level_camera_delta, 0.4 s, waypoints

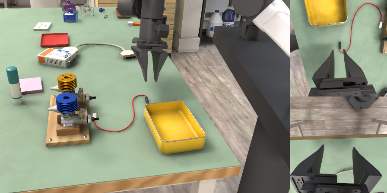R 75 376 1122, 0 100 -4, 9 -4 -100, 75. L 31 367 719, -5 97 -24, -97 -11 -23, 24. Camera 435, 2 51 86, 100 -4 0

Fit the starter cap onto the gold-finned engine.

L496514516499511499500
